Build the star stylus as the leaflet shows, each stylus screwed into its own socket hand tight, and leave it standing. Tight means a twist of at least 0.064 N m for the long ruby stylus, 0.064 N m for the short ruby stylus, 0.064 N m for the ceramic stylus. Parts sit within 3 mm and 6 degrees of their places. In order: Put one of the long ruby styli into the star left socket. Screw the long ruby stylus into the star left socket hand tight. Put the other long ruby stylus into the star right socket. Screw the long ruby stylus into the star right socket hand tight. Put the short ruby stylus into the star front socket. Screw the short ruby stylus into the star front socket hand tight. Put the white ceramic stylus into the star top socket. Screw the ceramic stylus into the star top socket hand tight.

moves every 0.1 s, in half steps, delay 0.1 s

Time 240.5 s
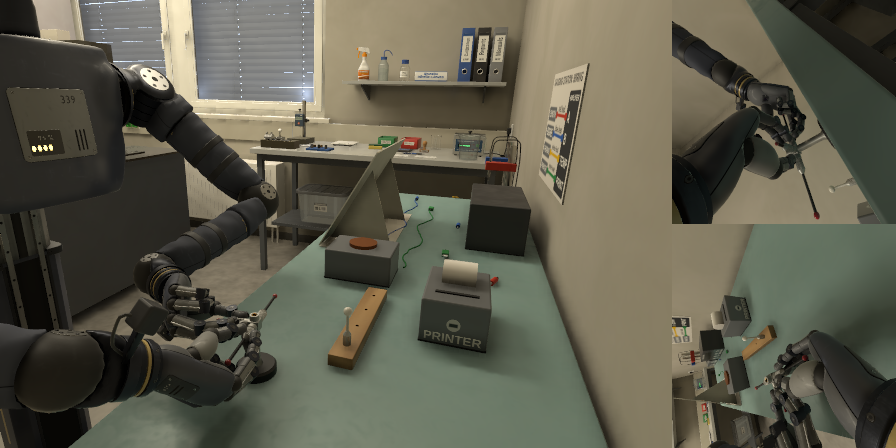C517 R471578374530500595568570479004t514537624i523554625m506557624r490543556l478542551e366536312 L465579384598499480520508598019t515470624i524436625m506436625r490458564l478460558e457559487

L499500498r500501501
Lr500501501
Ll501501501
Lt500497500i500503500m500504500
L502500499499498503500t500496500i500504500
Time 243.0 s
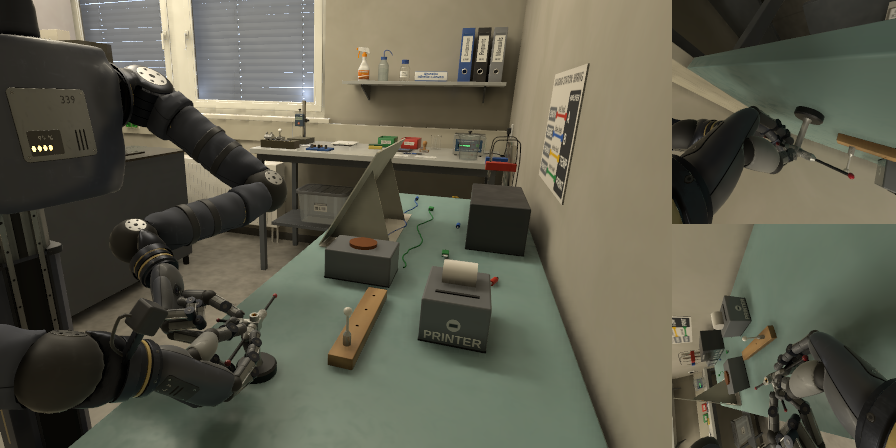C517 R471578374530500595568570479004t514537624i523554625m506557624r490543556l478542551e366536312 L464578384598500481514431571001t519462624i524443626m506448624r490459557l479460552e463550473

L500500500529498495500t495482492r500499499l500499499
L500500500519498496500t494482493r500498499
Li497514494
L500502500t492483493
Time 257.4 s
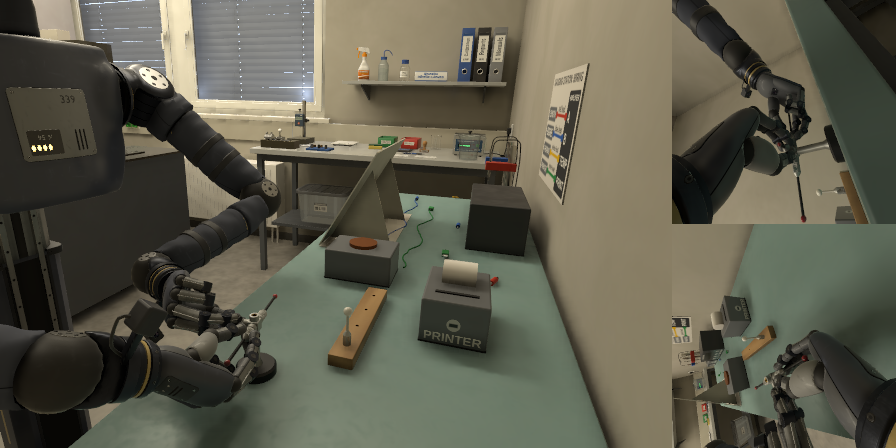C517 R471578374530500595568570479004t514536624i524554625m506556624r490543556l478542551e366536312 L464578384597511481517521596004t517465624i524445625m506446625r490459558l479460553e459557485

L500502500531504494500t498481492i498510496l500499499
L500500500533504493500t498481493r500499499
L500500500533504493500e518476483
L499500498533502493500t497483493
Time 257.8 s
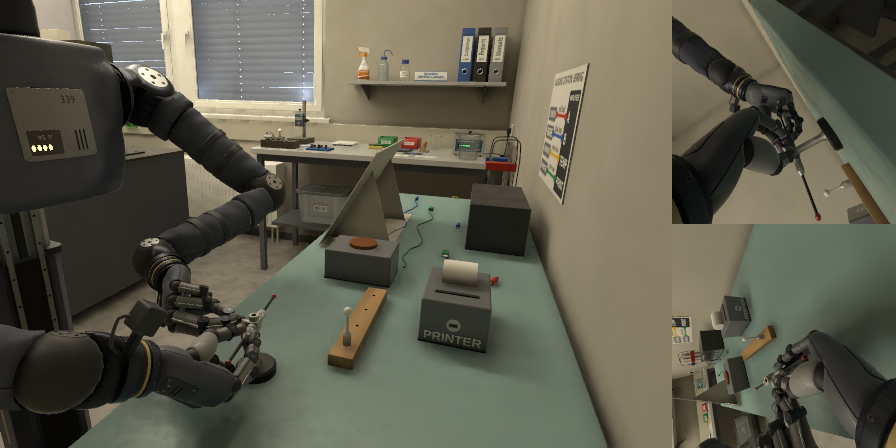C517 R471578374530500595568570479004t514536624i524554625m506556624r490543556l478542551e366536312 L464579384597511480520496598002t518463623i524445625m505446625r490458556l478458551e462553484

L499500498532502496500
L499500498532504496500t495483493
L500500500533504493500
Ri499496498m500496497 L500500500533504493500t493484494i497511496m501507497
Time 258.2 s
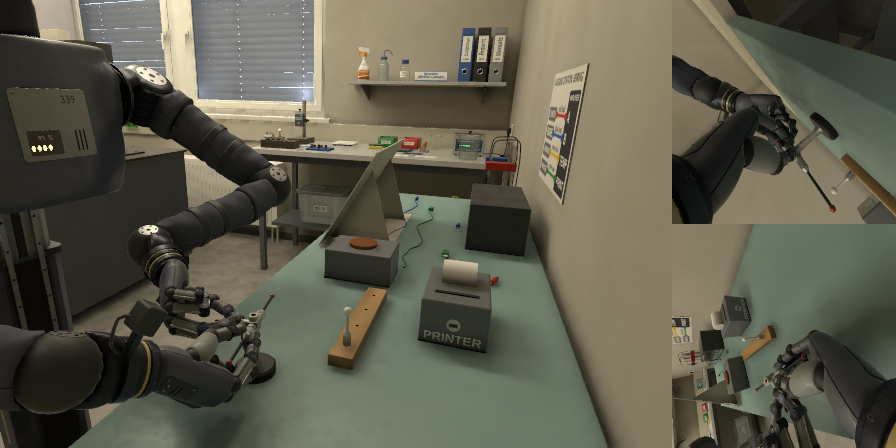C517 R471578374530500595568570479004t514536624i524554625m506556624r490543556l478542551e366536312 L464578384597512481522472593001t520462623i524445625m505448624r490458556l478458551e465548480

L500500500532504496500
L500502500532504496500t491485494i497512495m501506497e511474471
L500502500531502494500t495489496i498510496m500504498
L500502500519502496500t497496499i499504499m500501499
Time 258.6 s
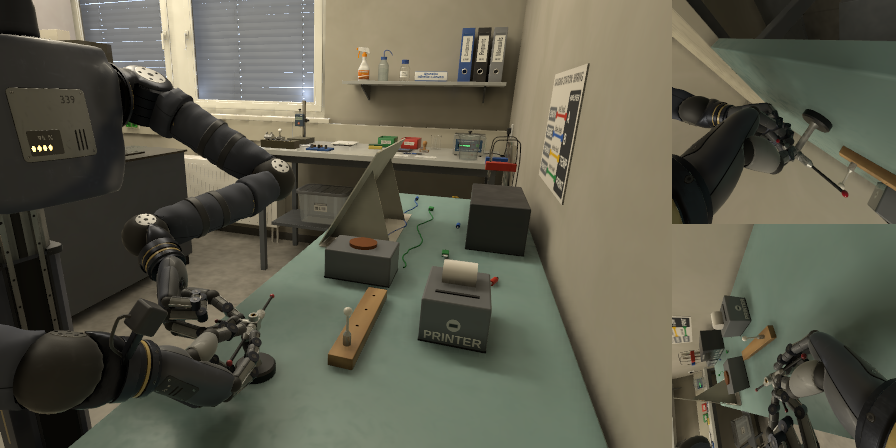C517 R471578374530500595568570479004t514537624i524554625m506556624r490543556l478542551e366536312 L464578383597512480523449583000t521461623i524444626m506449624r490458556l478458551e468543475

L500502500503500498500t499501500i500499500m500498500
L501504502496498489500t498502500i500497500m500496500
L503506501490498478500t498504500i500497500m500495501
L502506499474500487500t498504500i500496500m500494501
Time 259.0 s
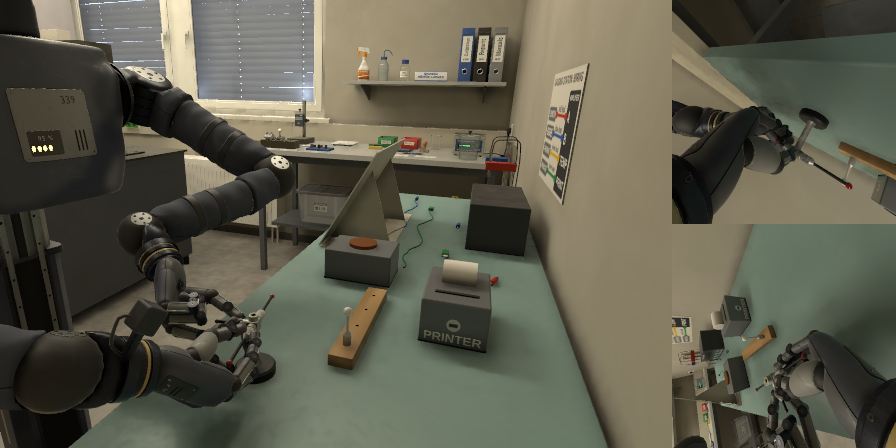C517 R471578374530500595568570479004t514537624i524554625m506556624r490543556l478542551e366536312 L464578383598508481520442579003t522463623i525442626m505448624r490458556l478458551e468543472

L500504500456500504500t496507500i499494499m500488501r500500503l501502502
L501500502442500512500t496506501i499496500m501488501r500501504l500501503e487530537
L503500501433500512500t496503501m501494500r500502507l501502506
L503502501430500514500r500500504e476536532
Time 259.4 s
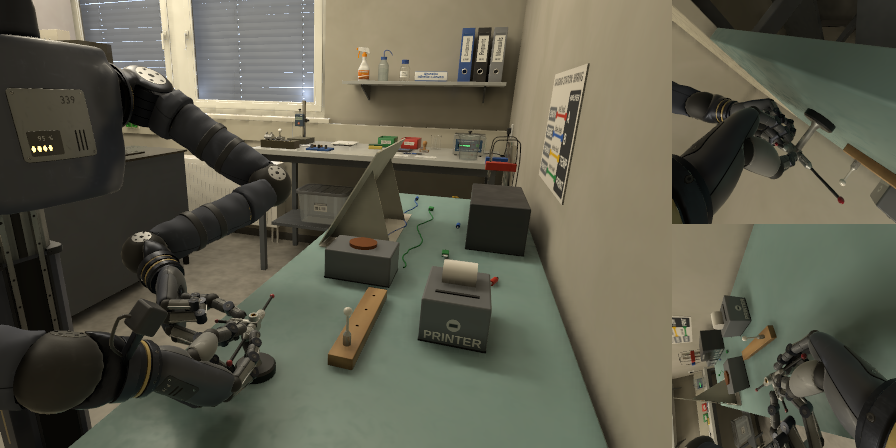C517 R471578374530500595568570479004t514537624i524554625m506557624r490543556l478542551e366536312 L464579383598500481518468593018t518469624i524436625m506437625r490458558l478460553e465548477

L500500500432500513500t498499500r500500504l500500503
L500500500448502509500m500501500r500500502l500500502
L500502500466502505500t499500500l500500502
L502502499483500503500r500500502
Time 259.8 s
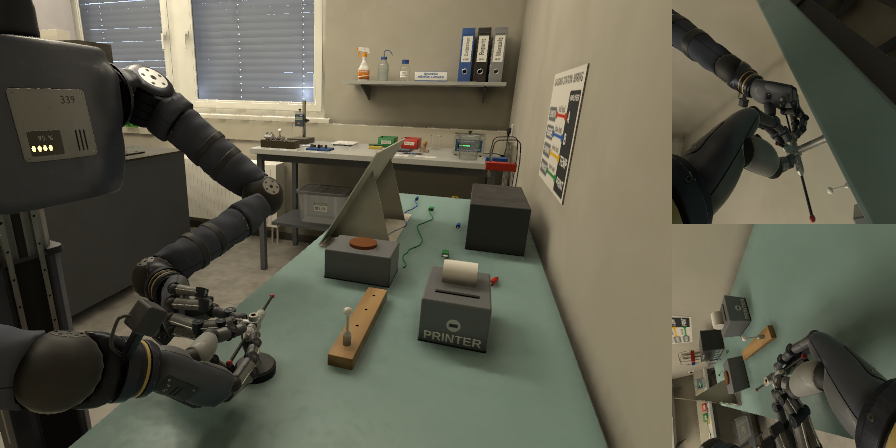C517 R471578374530500595568570479004t514537624i524554625m506557624r490543556l478542551e366536312 L464579384598500481519515597019t516470624i524436626m506436625r490459564l478460558e460556482

L502500499r500500502
Lr500501501
Lr500501501
hold
hold
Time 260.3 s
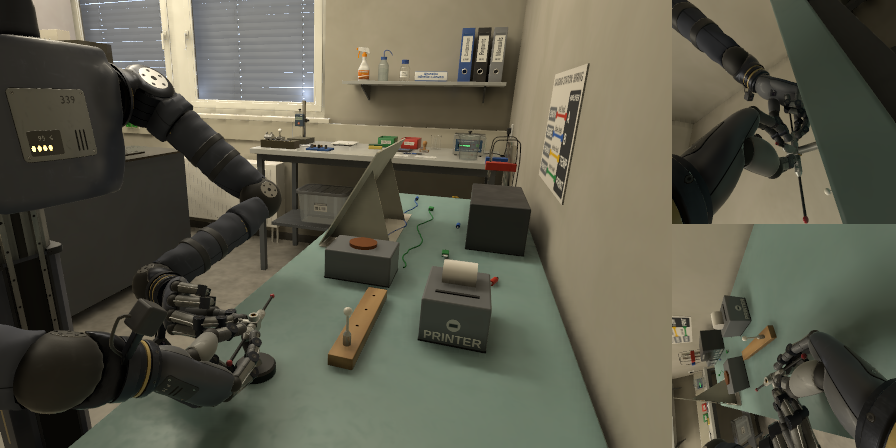C517 R471578374530500595568570479004t514537624i524554625m506557624r490543556l478542551e366536312 L464579384598500481519523595019t515470624i524436626m506436625r490460566l479460559e459557482

L499500498503486510500e489508481
L498498497504472519500t500496500i500506499m500504500
L495498496502480512500t500495500
Lt500495500i500506500m500505500
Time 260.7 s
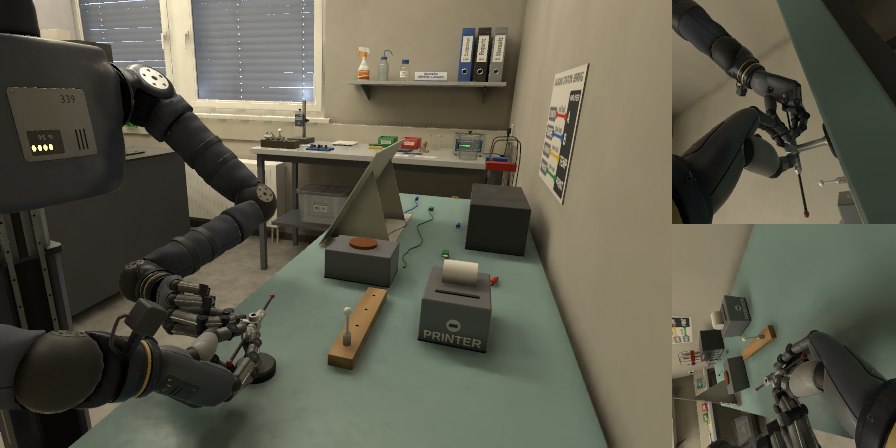C517 R471578374530500595568570479004t514537624i524554625m506557624r490543556l478542551e366536312 L464579384599508493505523597015t515468624i524439625m506438625r490460566l479460559e457559479

Lt500495500i500504500m500505500
L502500499t500496500i500504500m500505500
Lt499500500i500501500m500505500
Lt500495498i499502499m500501499
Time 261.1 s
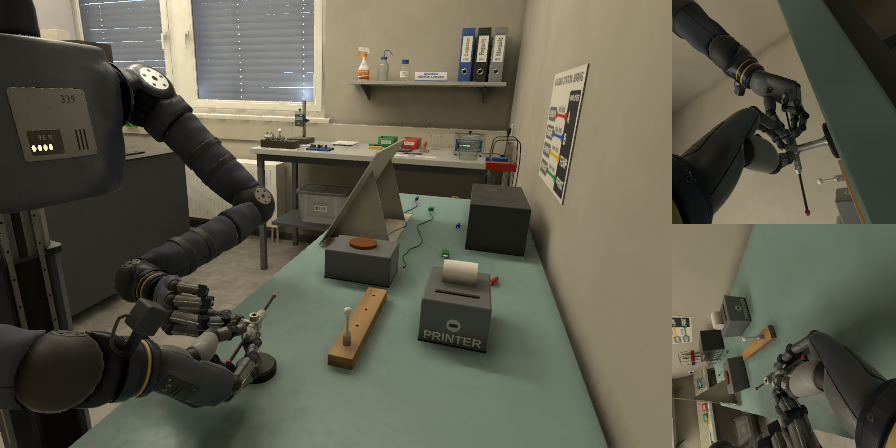C517 R471578374530500595568570479004t514537624i524554625m506557624r490543556l478542551e366536312 L464579384599508494504522597007t515465625i524443626m506443626r490460566l479460559e456560478

Lt501486495i498506498m500504497r500500498l500500499
Lt502483494i498507498m499505497r500500497l500500497
L500500500501500502500i499507498l501500497
Li499507497m499507497r500500497
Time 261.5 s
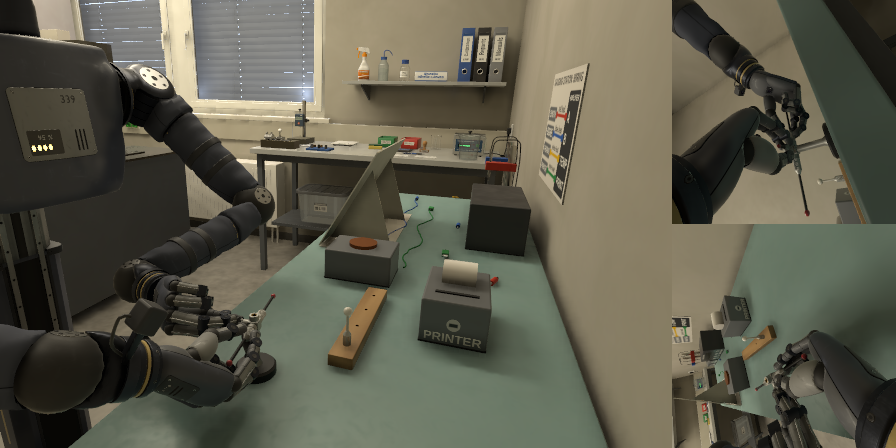C517 R471578374530500595568570479004t514537624i524554625m506557624r490543556l478542551e366536312 L464579384599508494504522597005t515463624i523444626m506443625r491460564l478460557e456560478

L502500499t501485495i499508497r500500497l501499498
Ll500500498
L502500499506500499500r500500497l500500498
L502500499515500498500t501484494l500500498
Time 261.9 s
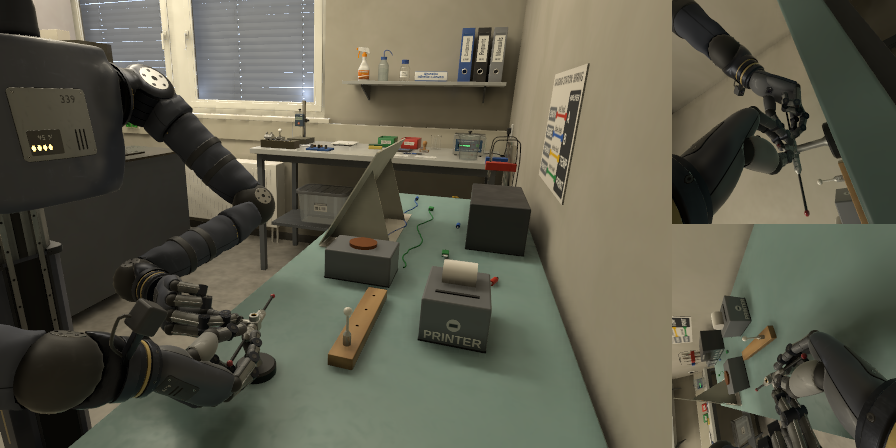C517 R471578374530500595568570479004t514537624i524555625m506557624r490543556l478542551e366536312 L464579384599509494504521598004t515463624i524444625m506444625r491460561l479460555e456560478

L500500500524502498500r499500497l500499498
L500500500531502499500i498508497l500499498
L502500499533502498500t500484494r500499498l500499498e516482491
L502500499533502498500
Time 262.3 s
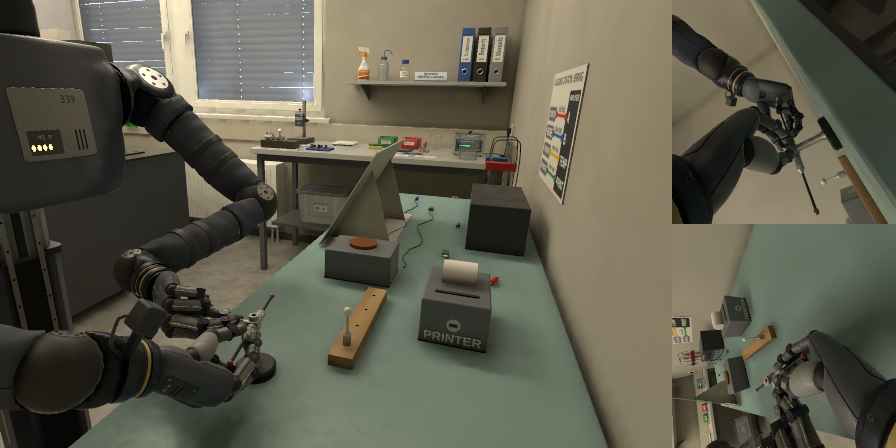C517 R471578374530500595568570479004t514537624i524555625m506557624r490543556l478542551e366536312 L464579384599508494506502600003t517463624i524444625m505444625r490460558l479459552e457558478

L500500500533502498500t499483494i497509496l500499499
Rt501513495i498495498m500496499 L500500500534504499500i497510496r499499499
L502500499534504499500m501506497
L502502499531502499500t497483493i498512495r499498499
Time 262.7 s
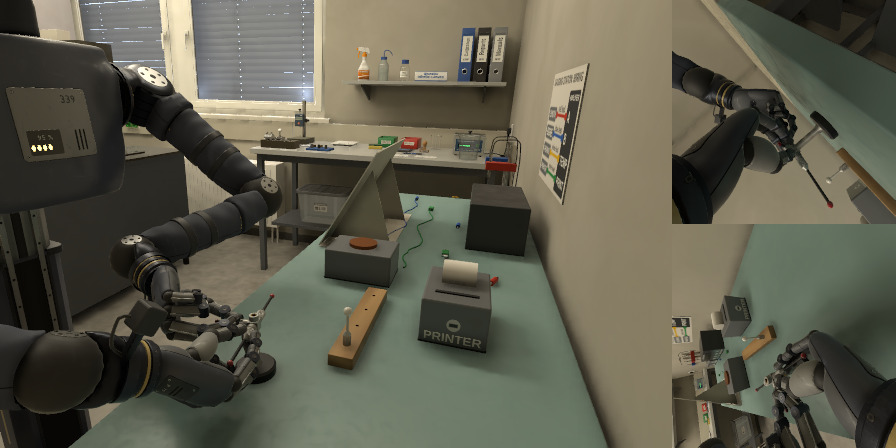C517 R471578374530500595568570479004t514537624i524555625m506557624r490543556l478542551e366536312 L464578384599508494508476597002t518462624i524442626m505446624r490459557l478458551e460554475

L500502500531502499500t496482492i498513495e511482478
L500502500534502499500t494484493m500504498
L500504500534502499500t494482493
L500504500534502499500t493483493
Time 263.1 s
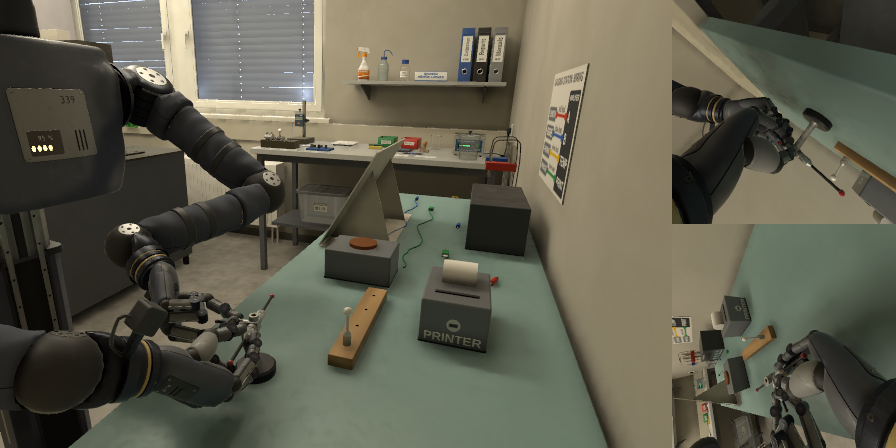C517 R471578374530500595568570479004t514537624i524555625m506557624r490543556l478542551e366536312 L464578383599508494509454588001t520461623i525443626m506447624r490457556l478458551e463550471

L500504500534502499500
L500504500533502498500t492483493i496513495
L500504500533502498500
L500504500531502499500t495488495i497510496m500501499
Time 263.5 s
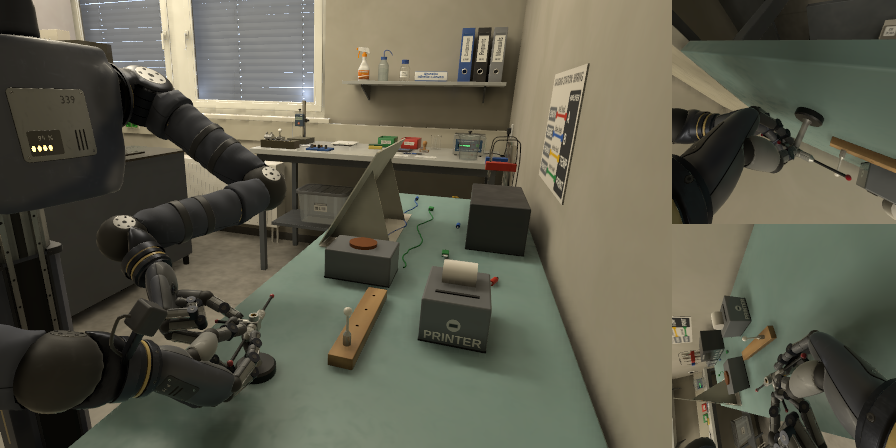C517 R471578374530500595568570479004t514537624i524555625m506557624r490543556l478542551e366536312 L464578383600507494510433574000t521460623i524442626m505448623r490457556l478458551e464547466

L500504500519500501500t497496499i500504499
L498504501507500501500t499501500i501500500m500498500
L499504503498510492500t499503500i501498500m500496501
L499506503491516484500t499504500i500497500m500495501
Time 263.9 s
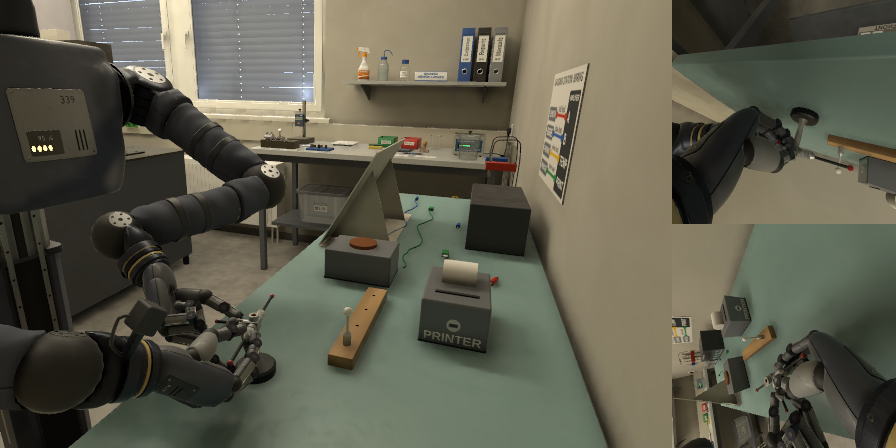C517 R471578374530500595568570479004t514537624i524555625m506557624r490543556l478542551e366536312 L464578383599507493510425565001t522461624i525441626m505448623r490457556l478458551e464546463

L501504502475510491500t499504500i500496500m500494501
L501504502458504503500t496507500i500496499m501490501r500500503l501502502e502512536
L501502502447502507500t495505500i499497499m501490501r500501504l500501503
L501500502443500509500t495504501m501494502r500502507l501502506
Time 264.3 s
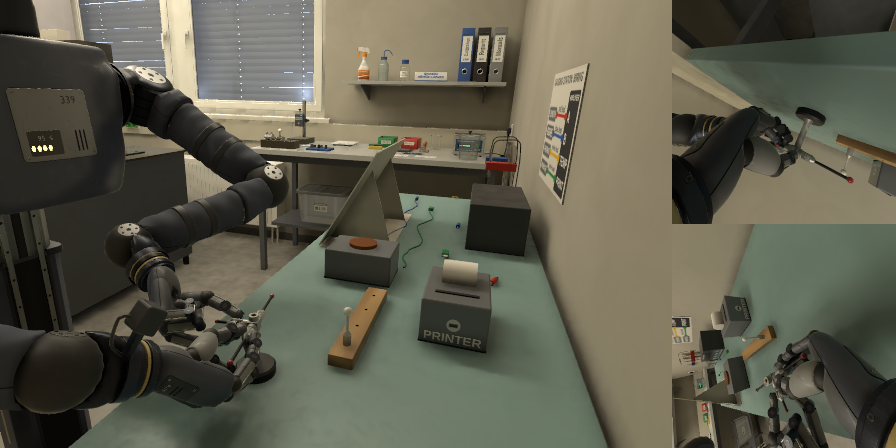C517 R471578374530500595568570479004t514537624i524555625m506557624r490543556l478542551e366536312 L464578383599500486512441580014t520467624i525437625m505440624r490458558l478459552e465547469

L501500502441500510500m501498501r500501504l500501504
L502500499443500509500r500499503e488524532
L502502499455502505500t499500500r500500502l500500502
L500502500470502503500
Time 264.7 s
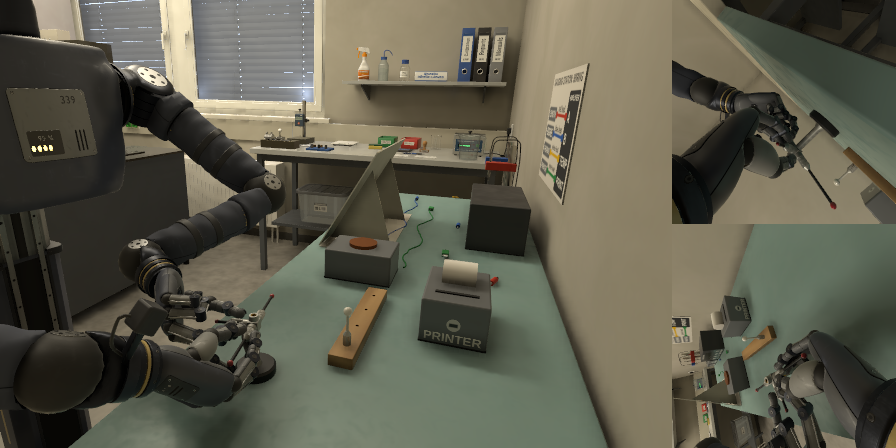C517 R471578374530500595568570479004t514537624i524555625m506557624r490543556l478542551e366536312 L464578384599501486514481597019t516470625i524436625m506436625r490458563l478460557e462553477

L500502500485500502500r500500502
Lr500500502l501500501
hold
L502500499500500500500r500501501l500500501
L502500499501502502500
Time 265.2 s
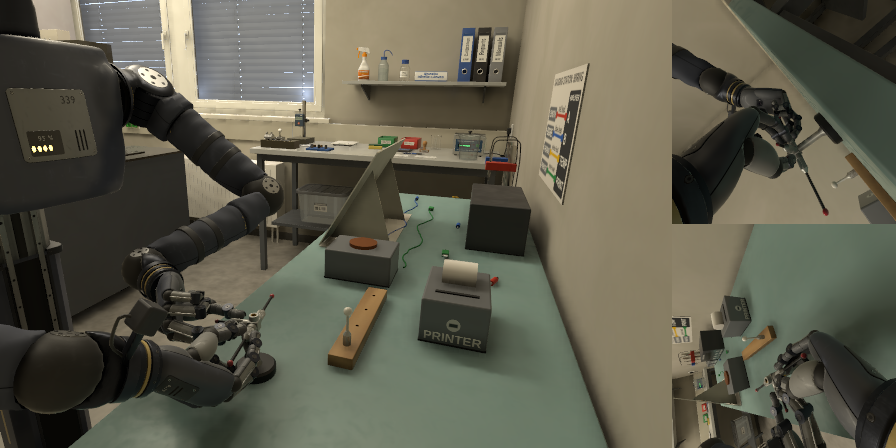C517 R471578374530500595568570479004t514537624i524555625m506557624r490543556l478542551e366536312 L464579384599500485515491599019t515470624i524436625m507436625r490459566l479461559e461555479

L503498501500510509500
L504498503502516515500t500496500i500503501m500504500
L504498503502512512500t500495500m500505500
Lt500495500i500504500m500505500
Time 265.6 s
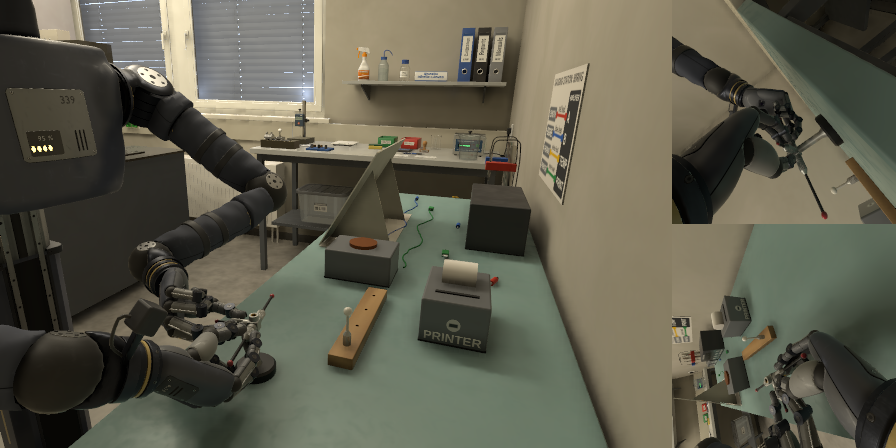C517 R471578374530500595568570479004t514537624i524555625m506557624r490543556l478542551e366536312 L464579383598506479521492597018t515469624i524436625m507437625r490460566l478461559e463552483

Lt500495500i500506500m500505500
Lt500495500i500506500m500505500
Lt499500500i500506500m500505500
Lt500498499m500501499
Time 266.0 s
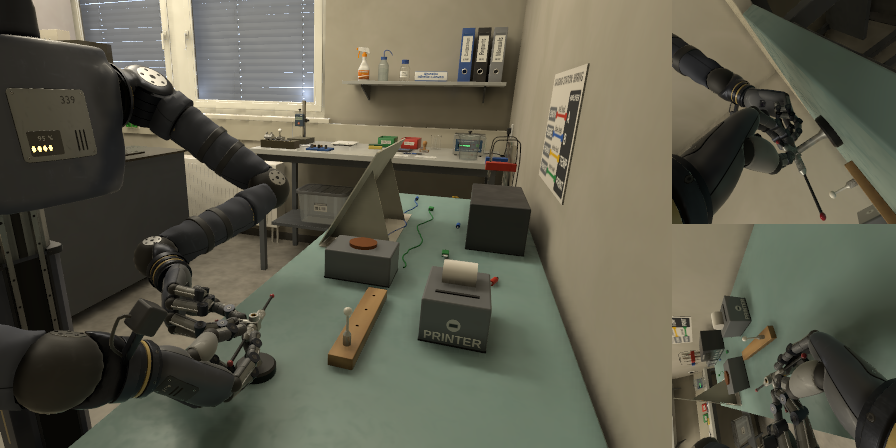C517 R471578374530500595568570479004t514537624i524555625m506557624r490543556l478542551e366536312 L464579384597508477524492597007t515465625i524442626m507443626r490460566l478461559e464551484

Lt501490497i499505498m499504498r500500499
Lt502481493i498507496m499507496r500500497l501500498
Lt502479492i498508496m499508496
Lt502483494i498507497m500506497r500500497l501499497
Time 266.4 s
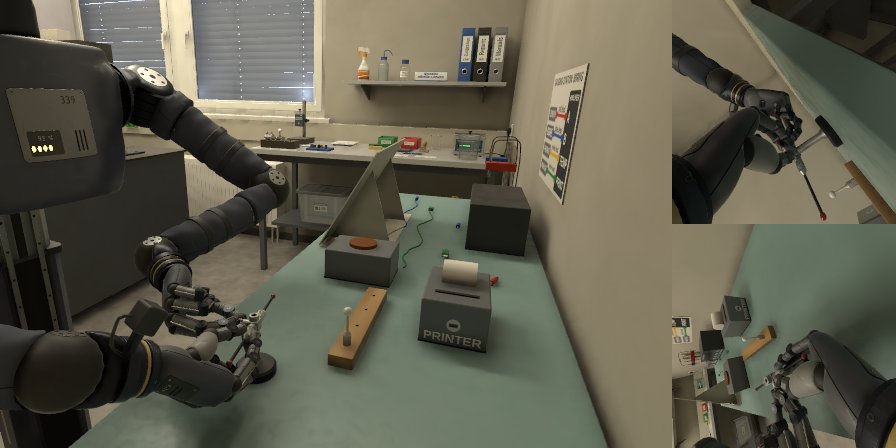C517 R471578374530500595568570479004t514537624i524555625m506557624r490543556l478542551e366536312 L464579384597508477523492597004t515463624i524444625m506444625r490460564l479460558e464551484

Lt501485495r500500497
L499500498502500499500l501500498
L499502498508500498500r500500497l500500498
L499502498514502497500
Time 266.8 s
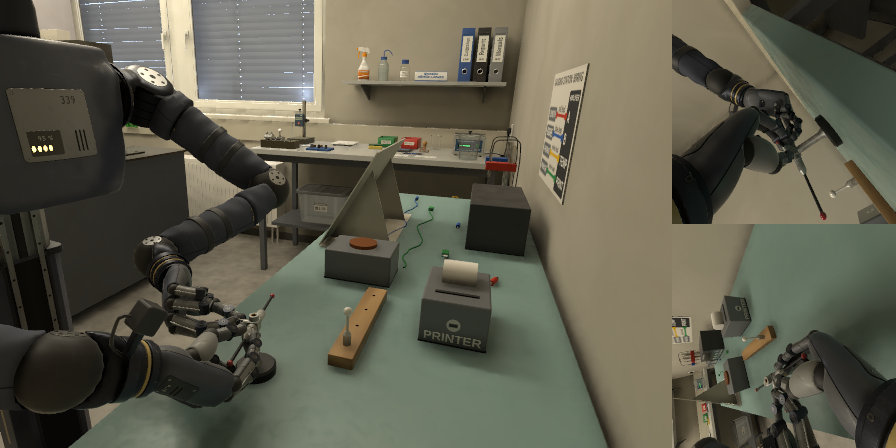C517 R471578374530500595568570479004t514537624i524555625m506557624r490543556l478542551e366536312 L464579384597508477523490597004t515463624i524444625m506444625r490460561l479460555e464551484

L500500500523502496500t502483494m499507497r500499497l500500498e513480486
L500500500529502495500t502481493i498509497r500499497l500499498
L499500498532502491500t501480492i498511496m499508496l500499498
L499500498532504491500m500508496r500499498l500499498
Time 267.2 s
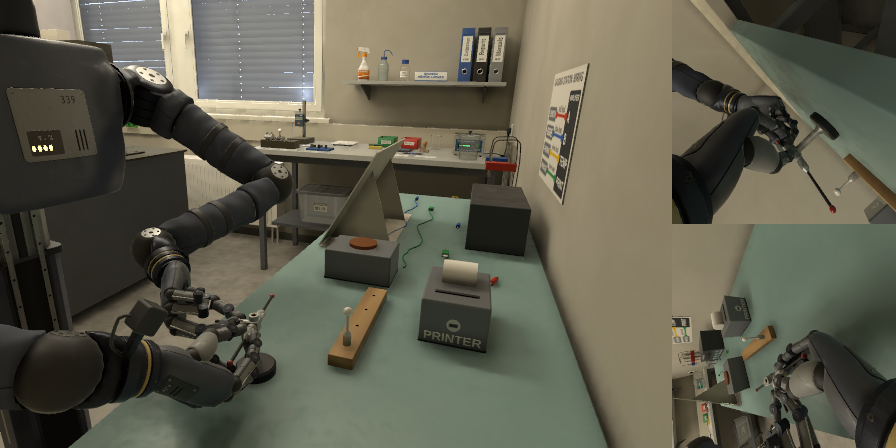C517 R471578374530500595568570479004t514537624i524555625m506557624r490543556l478542551e366536312 L464578384597508477524472593003t516462624i524443626m505445625r490459558l478459553e466548481

Rm500495498 L499500498533504493500t500480492
L502500499533502493500r500499499
L502502499533502493500
L500502500533502493500e508476470
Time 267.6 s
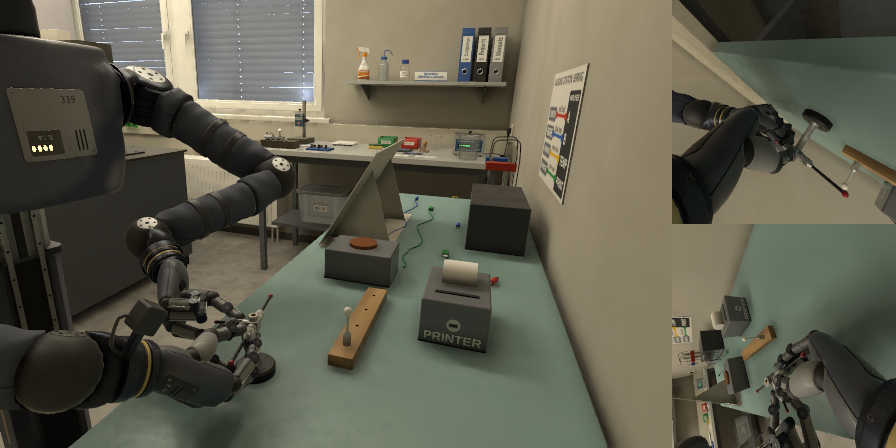C517 R471578374530500595568570479004t514537624i524555625m506557624r490543556l478542551e366536312 L464578383597508477524449582002t518462624i524444626m506446624r490458556l478459551e468544476

L500502500533502493500t496480492m500506497r500499499
L500502500532502491500
L500502500532502491500
L500502500533502493500
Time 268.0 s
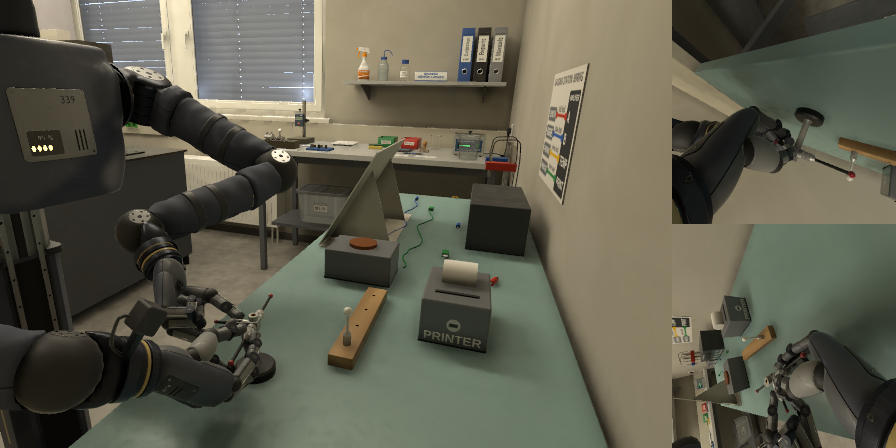C517 R471578374530500595568570479004t514537624i524555625m506556624r490543556l478542551e366536312 L464578383597507477521429567001t519461624i524443626m506447624r490457556l478459551e470539470

L500502500533502493500t494481492i497512495
L500502500533502493500
L500502500533502493500t492482492i497513495m500503498
L500504500529502495500t495487495i498510496m500502499
